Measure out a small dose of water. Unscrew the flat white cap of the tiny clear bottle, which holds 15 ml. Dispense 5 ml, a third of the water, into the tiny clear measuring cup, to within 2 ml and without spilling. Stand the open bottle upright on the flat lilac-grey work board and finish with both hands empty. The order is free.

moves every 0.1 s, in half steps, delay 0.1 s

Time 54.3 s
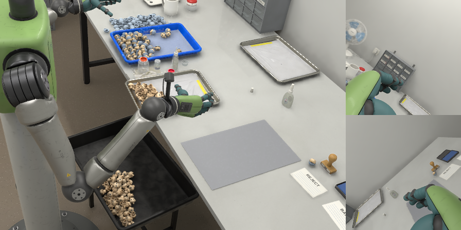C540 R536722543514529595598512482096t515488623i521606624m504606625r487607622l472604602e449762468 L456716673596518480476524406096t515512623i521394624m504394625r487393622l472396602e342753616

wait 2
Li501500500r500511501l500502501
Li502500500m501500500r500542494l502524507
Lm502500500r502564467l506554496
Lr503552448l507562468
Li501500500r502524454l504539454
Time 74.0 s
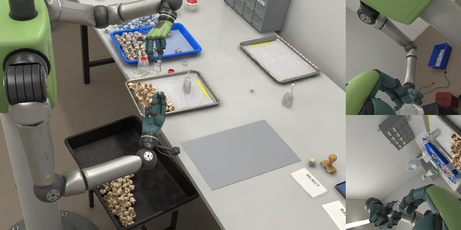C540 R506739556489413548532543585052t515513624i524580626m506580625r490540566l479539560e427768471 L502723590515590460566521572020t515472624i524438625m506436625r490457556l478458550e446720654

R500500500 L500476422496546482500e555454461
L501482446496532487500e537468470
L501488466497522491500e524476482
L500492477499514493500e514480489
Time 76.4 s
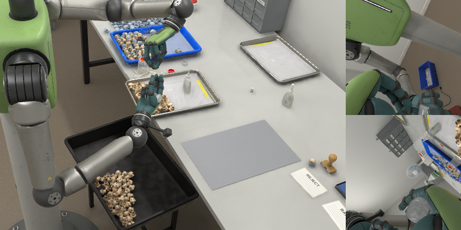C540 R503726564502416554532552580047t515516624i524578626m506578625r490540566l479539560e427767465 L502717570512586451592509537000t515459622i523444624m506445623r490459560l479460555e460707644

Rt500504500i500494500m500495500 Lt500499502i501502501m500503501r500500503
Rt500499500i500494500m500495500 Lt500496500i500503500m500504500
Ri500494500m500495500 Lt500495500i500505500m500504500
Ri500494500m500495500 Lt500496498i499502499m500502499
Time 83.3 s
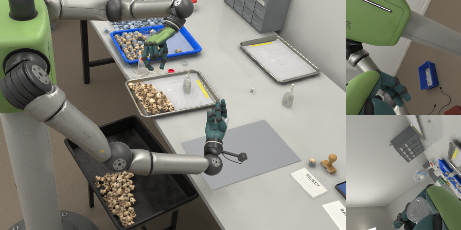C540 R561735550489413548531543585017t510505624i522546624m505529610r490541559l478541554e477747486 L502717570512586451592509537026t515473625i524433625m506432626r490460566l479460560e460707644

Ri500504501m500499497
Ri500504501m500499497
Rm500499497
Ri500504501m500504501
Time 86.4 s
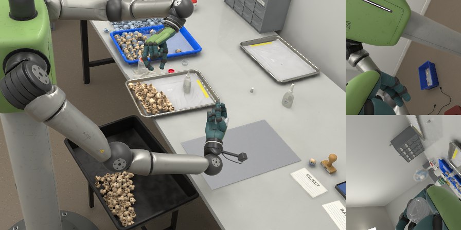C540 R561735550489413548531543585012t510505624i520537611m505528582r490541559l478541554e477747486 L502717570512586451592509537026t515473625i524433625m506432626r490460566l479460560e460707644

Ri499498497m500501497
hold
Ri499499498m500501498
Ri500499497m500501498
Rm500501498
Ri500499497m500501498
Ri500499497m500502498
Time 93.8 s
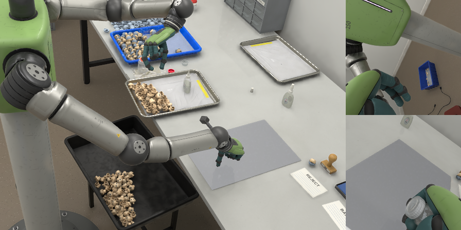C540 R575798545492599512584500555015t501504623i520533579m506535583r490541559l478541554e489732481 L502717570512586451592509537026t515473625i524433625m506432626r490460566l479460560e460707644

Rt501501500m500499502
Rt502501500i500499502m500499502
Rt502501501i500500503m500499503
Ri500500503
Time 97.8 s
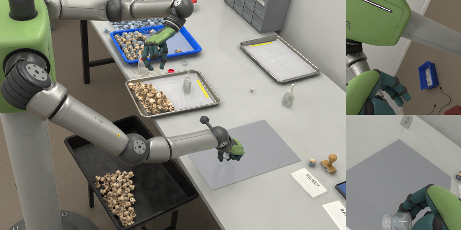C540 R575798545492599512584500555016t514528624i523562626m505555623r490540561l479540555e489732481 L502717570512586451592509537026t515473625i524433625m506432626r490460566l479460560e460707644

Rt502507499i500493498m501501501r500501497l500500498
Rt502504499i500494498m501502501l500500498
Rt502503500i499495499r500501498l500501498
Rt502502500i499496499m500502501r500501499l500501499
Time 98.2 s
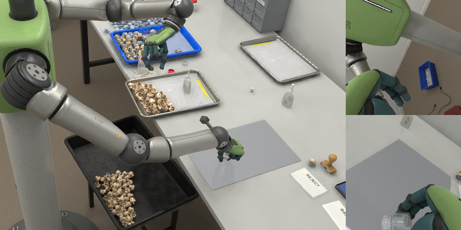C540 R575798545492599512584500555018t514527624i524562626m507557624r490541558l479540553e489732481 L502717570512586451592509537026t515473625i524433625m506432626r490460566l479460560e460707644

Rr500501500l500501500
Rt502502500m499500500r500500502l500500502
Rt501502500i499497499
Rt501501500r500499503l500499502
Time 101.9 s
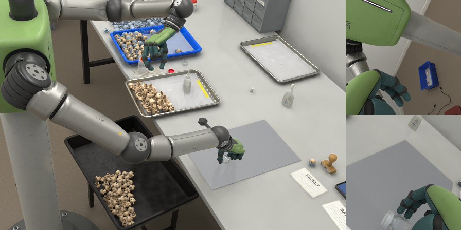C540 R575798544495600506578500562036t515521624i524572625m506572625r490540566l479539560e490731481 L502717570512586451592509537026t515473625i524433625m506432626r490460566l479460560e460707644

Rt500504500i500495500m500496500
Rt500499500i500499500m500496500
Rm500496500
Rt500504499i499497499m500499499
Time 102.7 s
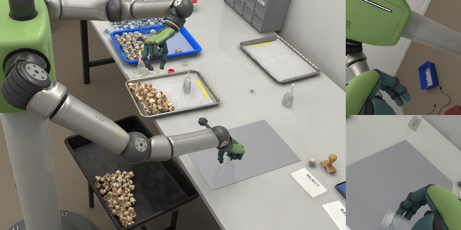C540 R575799544495600506578500562026t515525624i524567625m506567624r490540564l479539558e490731481 L502717570512586451592509537026t515473625i524433625m506432626r490460566l479460560e460707644

Rm500493498r500500497l501500497
Ri498489497m500492497
Rr500500497l500500498
Rl500500498
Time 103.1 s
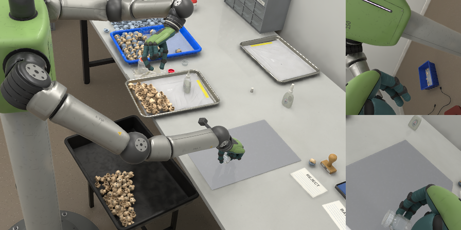C540 R575799544495600506578500562026t515526624i524567625m506567624r491540561l479539555e490731481 L502717570512586451592509537026t515473625i524433625m506432626r490460566l479460560e460707644

R500496500r499500497l500500498 Lt500503500i500498500m500498500
R500476500 Lt500508500i500492500m500492500
R497454500r500501498l500501498
R490430501504504501500
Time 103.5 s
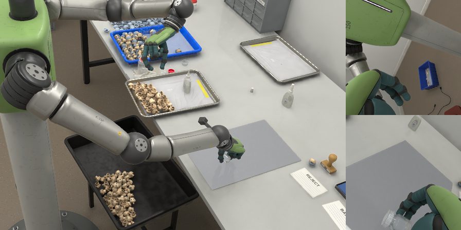C540 R575795544496600506578500562026t515526624i523567625m506567624r490540558l479539553e490730478 L502717570512586451592509537035t515478625i524428625m506428626r490460566l479460560e460707644

R476416501511508506500
R453418500522512512500r499501499l500501499
R434430497529516516500
R422436497535520519500e463514419
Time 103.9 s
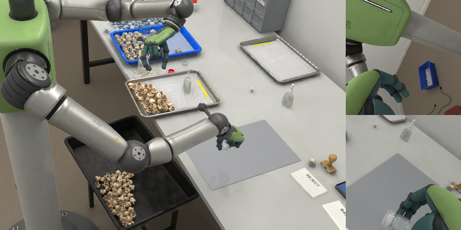C540 R568778545491598518583497556026t515526624i523567625m506567624r490541557l478541551e487730464 L502717570512586451592509537042t515481624i524425625m506425626r490460566l479460560e460707644

R419440500536522521500r500502499l500501500e459514423
R417440500539522521500
R417440500539522521500
R419442500538522519500
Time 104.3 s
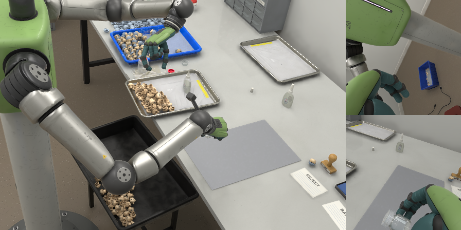C540 R550764545484588545591496541026t515526624i523567625m506567624r490543556l478542551e477733448 L502717570512586451592509537042t515481624i524425625m506425626r490460566l479460560e460707644

R418442504536522518500
R415446510535520516500
R415450518535518511500
R413456528532516505500
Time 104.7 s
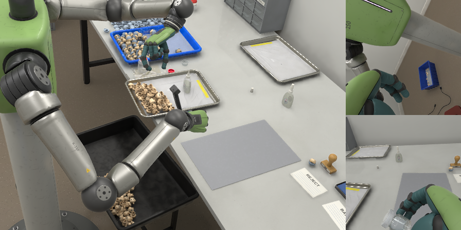C540 R532751547484570569597498525026t515526624i523567625m506567624r490543556l478542551e465739438 L502717570512586451592509537042t515481624i524425625m506425626r490460566l479460560e460707644

R413458536530514502500
R413458539530514502500
R417456538528514501500
R433452537523512500500
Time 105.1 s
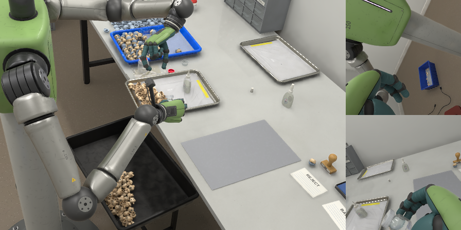C540 R515742554491554583599496514026t515526624i523567625m506567624r490543556l478542551e454747440 L502717570512586451592509537042t515481624i524425625m506425626r490460566l479460560e460707644

R453452534517508500500
R475460526508504500500
R490472518
R498486510
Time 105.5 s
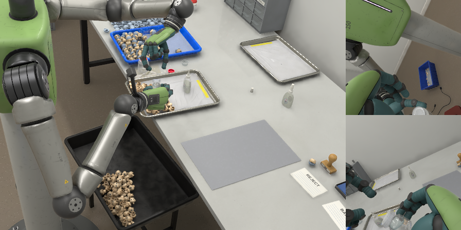C540 R505731561497543590600494506026t515526624i523567625m506567624r490543556l478542551e448756450 L502717570512586451592509537042t515481624i524425625m506425626r490460566l479460560e460707644

hold
hold
hold
R500488506504498499500
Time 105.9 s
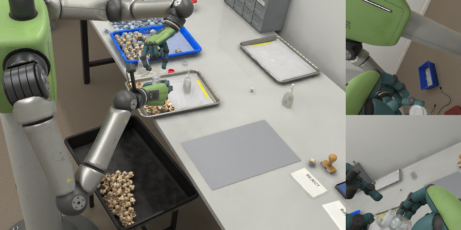C540 R505730562497543590600495506026t515526624i523567625m506567624r490543556l478542551e448756451 L502717570512586451592509537042t515481624i524425625m506425626r490460566l479460560e460707644

R500474511507498496500
R500468514506498497500
R500472514
R498482510
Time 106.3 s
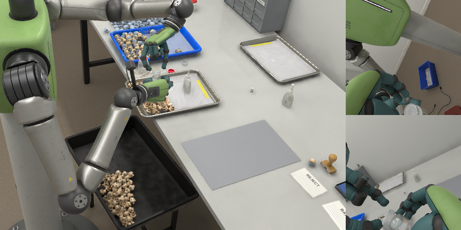C540 R504725564496540591599493508026t515526624i523567625m506567624r490543556l478542551e451757454 L502717570512586451592509537042t515481624i524425625m506425626r490460566l479460560e460707644

hold
hold
hold
Lt500493500i500505500m500506500
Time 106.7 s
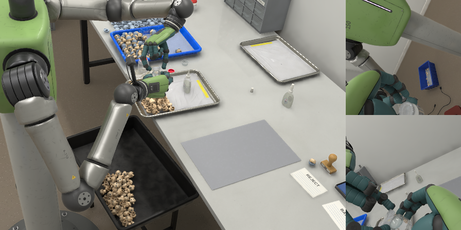C540 R504723565496540592599493508026t515526624i523567625m506567624r490543556l478542551e452757455 L502717570512586451592509537042t515481624i524425625m506425626r490460566l479460560e460707644

hold
Lm500506500
Lt500495500i500505500m500506500
Lt500496500m500506500
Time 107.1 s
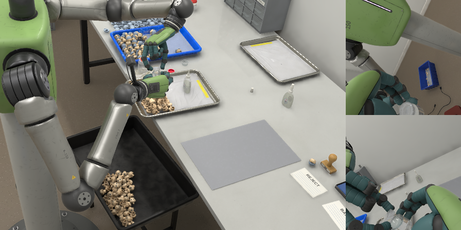C540 R504724565496540592599493508026t515526624i523567625m506567624r490543556l478542551e452757455 L502717570512586451592509537030t515475625i524429625m506430626r490460566l479460560e460707644

Lt500496500i500505500m500506500
Lt500501500i500505500m500501499
Li500505500
Lt500498499i499500500m500503499
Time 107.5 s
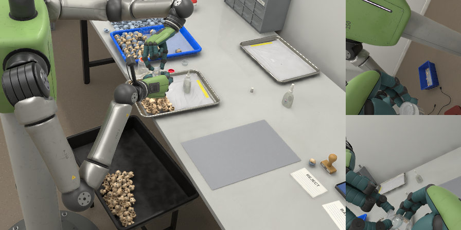C540 R504724565496540591599493508026t515526624i523567625m506567624r490543556l478542551e452757455 L502717570512586451592509537025t515474625i524435625m506434626r490460566l479460560e460707644

Lt500488497i499502499m500506498r500500499l500500499
Lt501482495i499505498m500509497r500500497l500500497
Lt501482495i499507498
Lm500509497r500500497
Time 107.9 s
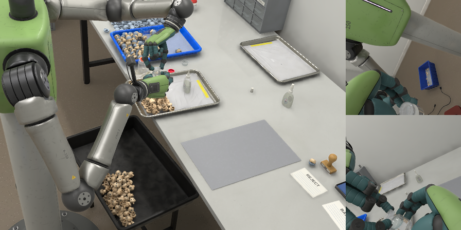C540 R504724565496540592599493508026t515526624i523566625m506567624r490543556l478542551e452757455 L502717570512586451592509537022t515472624i524435625m506435626r490460564l479460558e460707644

Li499507498r500500497l501499498
Lm500510497l501499498
Li499508498r500500497l501499498
Rt501518495i500490497m499493498 Lt501482495r500500497l500500498
Rt501509498i500495499m499497499 Lm499510496l500500498
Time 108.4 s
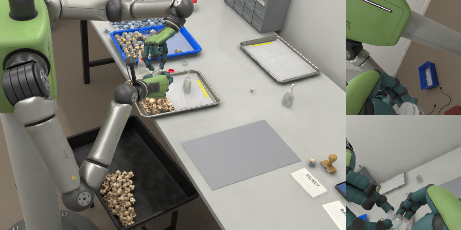C540 R504724565496540592599493508026t515526624i523567625m506567624r490543556l478542551e452757455 L502717570512586451592509537022t515472624i524436625m507435626r491460560l479459555e460707644

Rt501500500i499500500m500499500 Lt501481495r500499498l500500498
Rt500499500i499501500m501501500 Lm499511496r499499498l500500498
Rt500499500i499502500m501502500 Lt502481494i498509497l500499498
Rt500499500i500502500m500502500 Lt502480494r499499499
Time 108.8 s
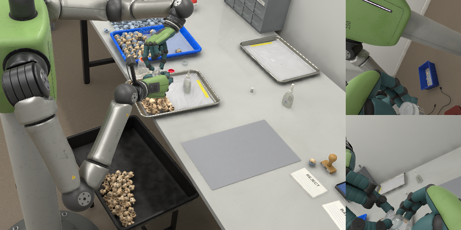C540 R504724565496540592599493508029t515524624i523568626m507568625r490543556l478542551e452757455 L502717570512586451592509537021t515472624i524435625m506435626r490459557l479459552e460707644

Rt500498500i500503500m500503500
Rt500491500i500509500m500508500r500498504l501498502 Lr500498499
Rt500490500i500510500m500510500l500499503 Lt501479493m500511495
Rt500492500r500498507l501498506 Li499510497
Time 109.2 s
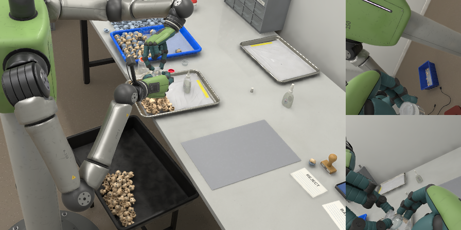C540 R504724565496540592599493508040t515519624i523574626m507574625r490542557l478541552e452757455 L502717570512586451592509537021t516472624i523435625m506436626r490458556l478458551e460707644

Rr500500504l500500504
Ri501502500r500500504l500500502
Rr500500502l500500502
Rm500501501r500500502
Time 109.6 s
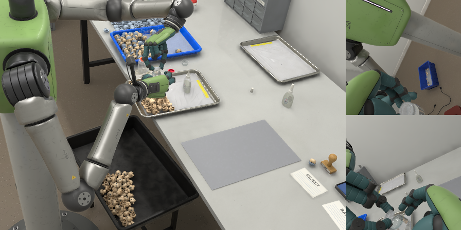C540 R504724565496540592599493508052t515513624i523580626m507579625r490541563l478540556e452757455 L502717570512586451592509537021t516472624i524436625m506436626r490457556l478458551e460707644

Rr500500502
Rm500501500l500500501
Rr500499501
R502514493r500499501
R505536479501500501500
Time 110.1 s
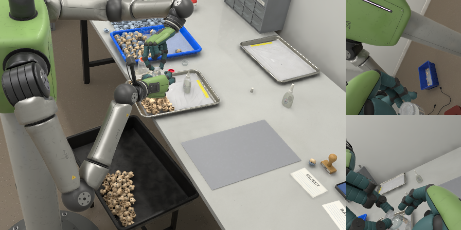C540 R504724565496540592599493508053t515513624i524580626m507581625r490541565l478540559e452757455 L502717570512586451592509537021t516472624i524436625m506436626r490457556l478458551e460707644

R506548472510496510500l501499501
R506548475523490527500e476478440
R507540482533486540500
R506530486539482546500
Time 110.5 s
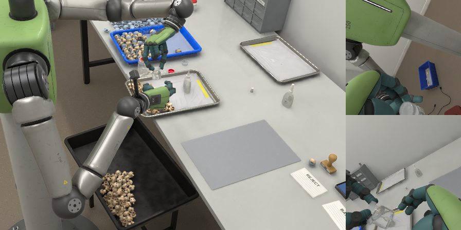C540 R505733560486528595599505513053t515513624i524580626m507581625r490540566l479539559e446753443 L502717570512586451592509537021t516472624i524436625m506436626r490457556l478458551e460707644

R504522490539482546500
R506518492536486543500e512474472
R504518493533486540500e489508503
R501520496536484543500e468536530
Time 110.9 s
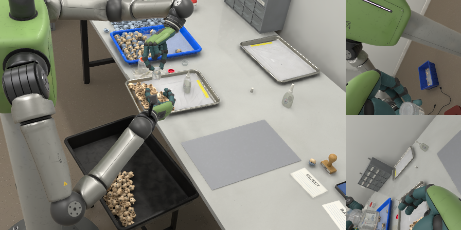C540 R506737558470494595590531530053t515513624i524580626m507581625r490540566l479539560e447749437 L502717570512586451592509537021t516472624i524436625m506436626r490457556l478458551e460707644

R500520497539484546500e458550549
R499516499540482547500
R497510503540482547500
R497504506540482547500
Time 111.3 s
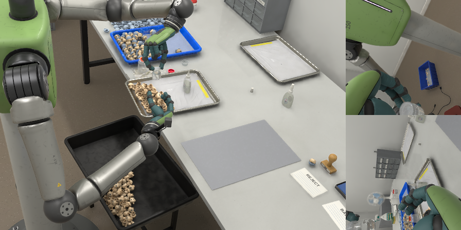C540 R506739557467457584571547552053t515513624i524580626m507581625r490540566l479539560e439759449 L502717570512586451592509537021t516472624i524436625m506436626r490457556l478458551e460707644

R497500508540482547500
R496498510540482547500
R496498510537484545500
R496498510532486539500
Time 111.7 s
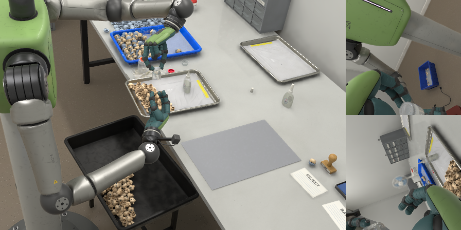C540 R505738558478425562545549575053t515513624i524580626m507581625r490540566l479539560e434765460 L502717570512586451592509537021t516472624i524436625m506436626r490457556l478458551e460707644

R496498507525488529500
R497500503515494516500
hold
R500500500
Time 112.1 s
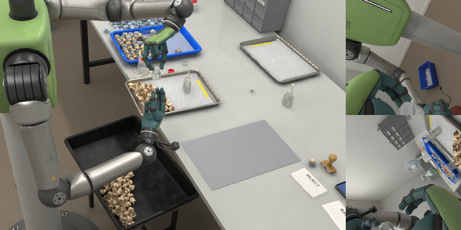C540 R505737558489413548531543585053t515513624i524580626m507581625r490540566l479539560e431767465 L502717570512586451592509537021t516472624i524436625m506436626r490457556l478458551e460707644

hold
R500496503t500503500i500497500m500497500
R500486508t500504500i500498500m500498500
R500472514t501511499i499495499m500495499r500501498l500500498
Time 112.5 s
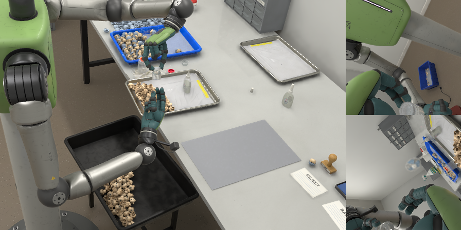C540 R505737559489413548532543585050t515514624i524579626m507579625r490540566l479539560e431767465 L502717570512586451592509537021t516472624i524436625m506436626r490457556l478458551e460707644

R498462518t500502500i500499500m500499500r500501500l500501500
R497460520t500507500i500495500m500496500r500500499l500500499
R495464521t500496501i500501501m500501501r500500501l500500501
R497470517i500501500
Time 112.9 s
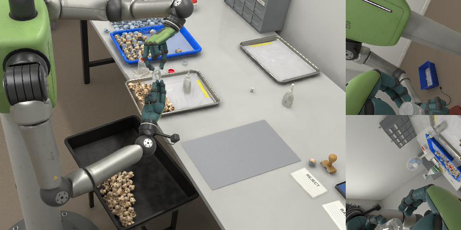C540 R504729563489413548532543585040t515521624i524575625m507576625r490541565l479539559e434766466 L502717570512586451592509537021t516472624i524436625m506436626r490457556l478458551e460707644

R498482510r500500501
Rt500498500
hold
hold
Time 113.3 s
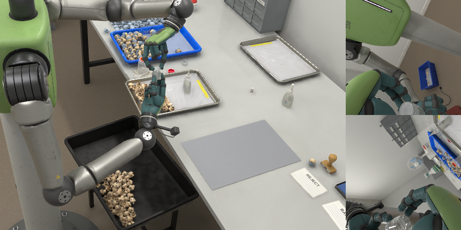C540 R504725564489413548532543585046t515517625i524577625m507578625r490540566l479539559e435766466 L502717570512586451592509537021t516472624i524436625m506436626r490457556l478458551e460707644

Rt500504500i500497500m500496500
Rt500505500i500495500m500495500
Rt500505500i500495500m500495500
Rt500505500i500495500m500495500
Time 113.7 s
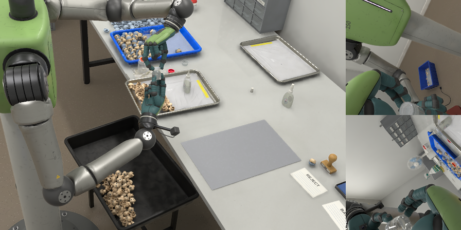C540 R504725564489413548532543585039t515520625i524574625m507574625r490540566l479539559e435766466 L502717570512586451592509537021t516472624i524436625m506436626r490457556l478458551e460707644

Rt500504500i500495500m500495500
Rt500504500i500495500m500495500
Rt500504500i500495500m500494500
Rt500505500i500495500m500494500
